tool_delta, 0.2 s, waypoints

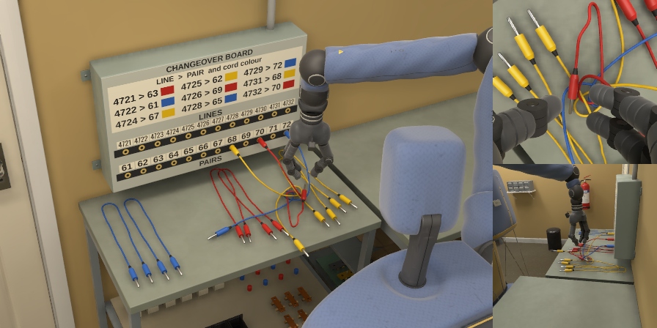R 206 1183 1561, 1 100 4, -100 0 8, 24, tips 0 -24 176, 15 23 178, -15 23 178. Base. Camera 1312, 2 60 80, 100 -3 0

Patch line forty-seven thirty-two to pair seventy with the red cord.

R498499513500499500501t500500500m500500500 B500500500
